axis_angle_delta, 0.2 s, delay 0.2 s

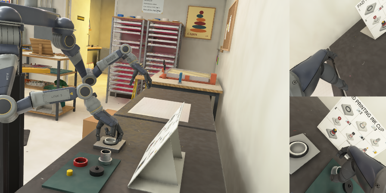R 510 -91 840, 0 0 -100, 95 31 0, 67, tips 15 6 124, 24 87 126, 6 88 125, -10 40 66, -21 39 59. L 482 437 1003, 0 0 -100, -100 0 0, 96, tips 15 12 123, 21 -106 124, 4 -106 125, -13 -107 122, -28 -104 102. Base. Camera 911 -1114 1286, -24 95 -21, 96 26 11

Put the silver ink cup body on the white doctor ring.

right position: 1.3 -4.4 -1.1; rotation: -0.06 0.07 1.00 1.2; thumb: 0.0 0.0 0.0; index: 0.0 0.0 0.0; middle: 0.0 0.0 0.0; ring: 0.0 0.0 0.0; little: 0.0 0.0 0.0
left position: 0.0 0.0 0.0; rotation: 0.83 0.56 0.01 0.1
base: 0.0 0.0 0.0
